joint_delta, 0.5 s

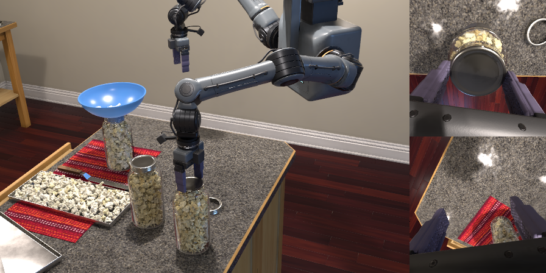R joints -22 137 31 116 -69 38 145, 422 -326 362, 0 0 -100, 0 100 0, 94. L joints 115 25 -136 59 -71 37 -113, 632 338 248, 0 0 -100, -82 -58 0, 80. Torso joints 615. Base. Camera 1052 1616 1124, -31 -83 -47, -93 37 -4

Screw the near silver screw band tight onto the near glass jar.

L502499499499498503498514 B500500500
